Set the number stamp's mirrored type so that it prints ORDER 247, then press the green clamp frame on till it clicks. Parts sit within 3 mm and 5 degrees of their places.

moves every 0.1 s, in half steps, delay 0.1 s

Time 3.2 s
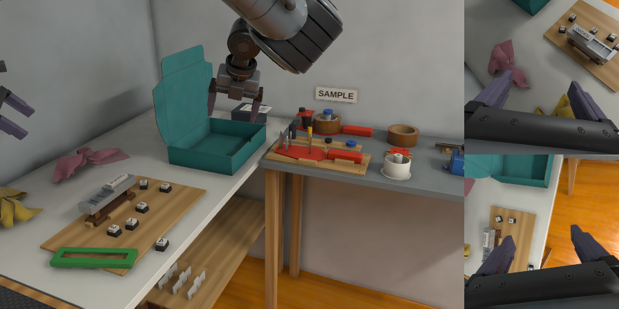C525 R496583481483591537598521494094e519518383 L361590497555577532519526405094e286518412

hold
B501498500
B504494501
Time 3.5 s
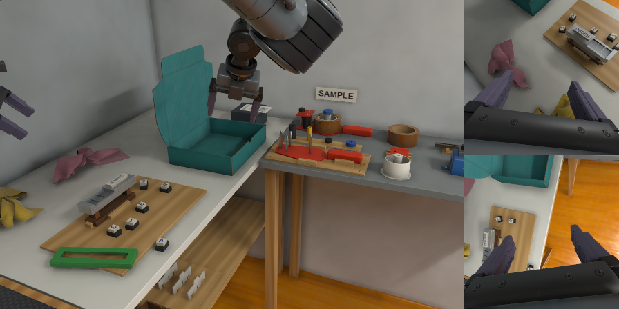C525 R496583481483591537598521494094e519518383 L361590497555577532519526405094e286518412

B508489503
B511483504
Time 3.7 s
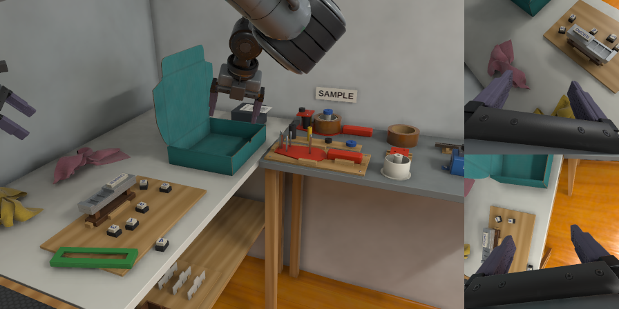C525 R499583482482591537598521494094e522518383 L363590497555577532520526405094e289518412

B515476505
B519471507
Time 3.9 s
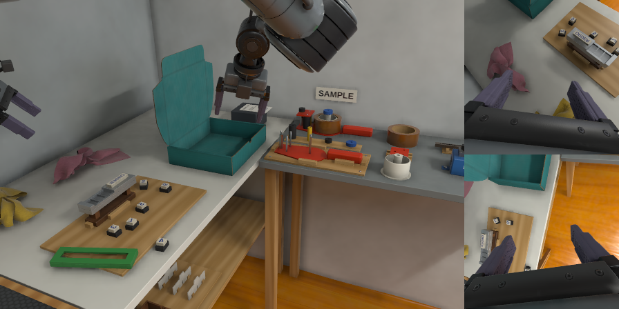C525 R503583484482591537598521495094e528518385 L367590497554577533520526406094e294518411

B522466508
B525462509
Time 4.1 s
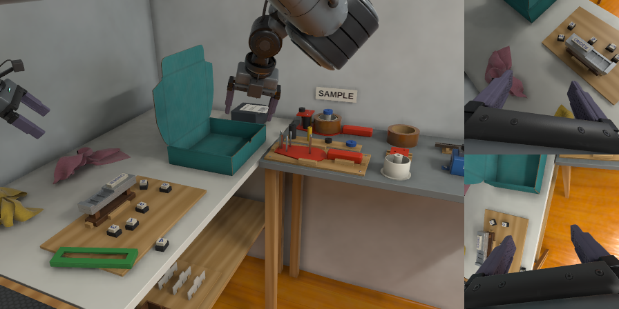C525 R511583486482591537598521496094e536518388 L375589498554577534522526406094e302518411

B528457510
B531453510
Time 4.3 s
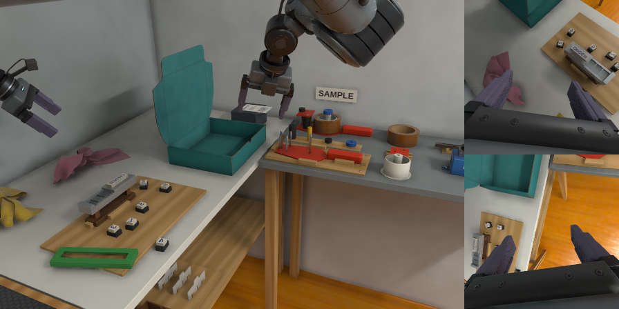C525 R520583489481591536598521498094e547518391 L383590499554577534523526406094e313518411

B533450511
B535447512
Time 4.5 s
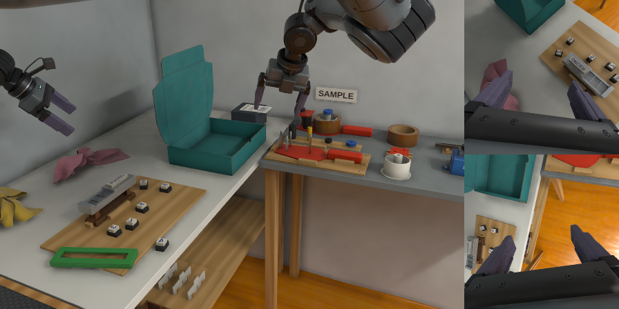C525 R531583493481591536598521499094e559518395 L394590501553577535525526407094e325518412

B536445513
B537443513
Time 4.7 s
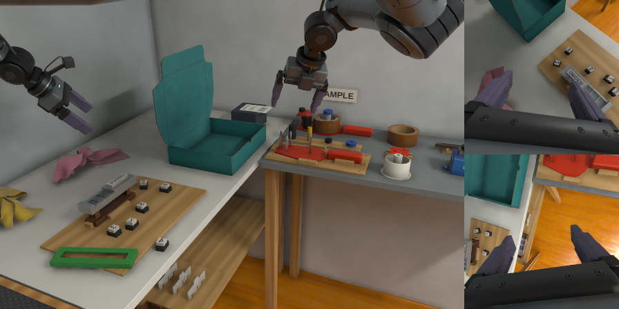C525 R543583497480591536598521501094e573518400 L406590502552577536526526407094e338518412

B539441513
B540440514
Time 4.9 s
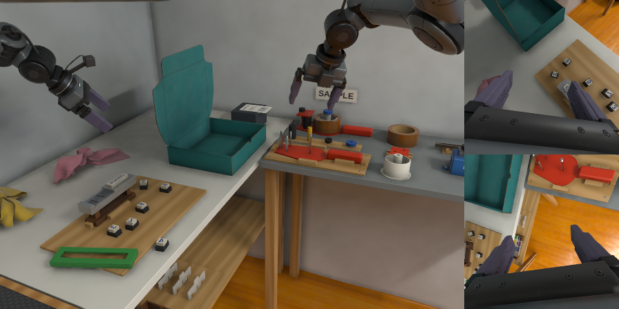C525 R555583502479591535598521503094e587518406 L418590504552577537528526408094e353518413

B539441514
B539441514
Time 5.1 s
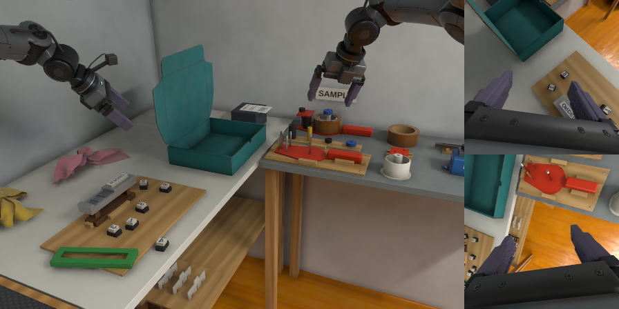C525 R565583507479591535598521505094e595518409 L428590507551577538530526408094e360518413

B538442513
B537444513
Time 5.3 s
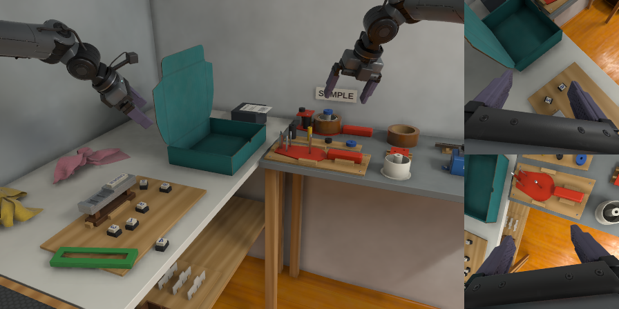C525 R577583512478591534598521507094e609518415 L440590509550577539532526409094e374518414

B536445512
B534448512
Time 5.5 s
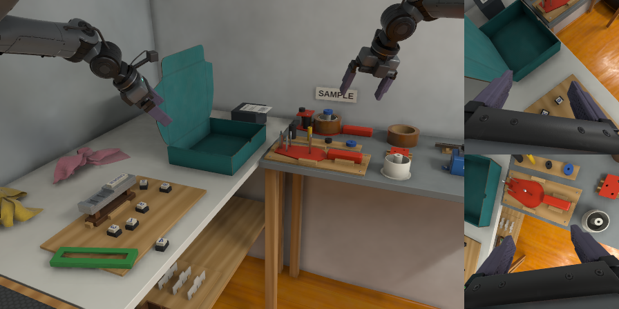C525 R591583519477591534597521509094e630518425 L455590513549577540534526410094e395518417

B532451511
B530455510
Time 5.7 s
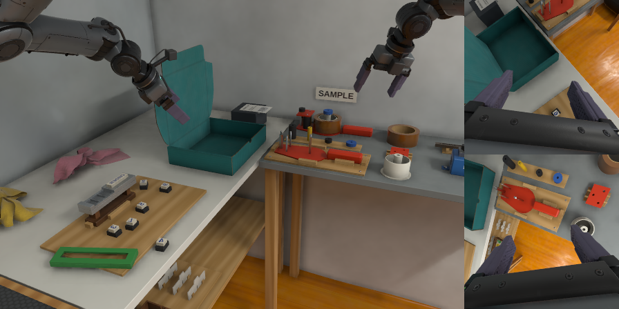C525 R602583524476591534597521511094e641518430 L466590515548577541536526410094e407518418

B527459509
B524464509
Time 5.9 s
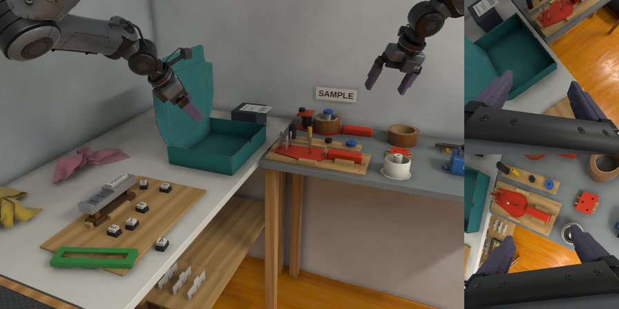C525 R611583528476591533597521512094e651518435 L474590518548577542537526411094e417518420

B521468508
B517473506
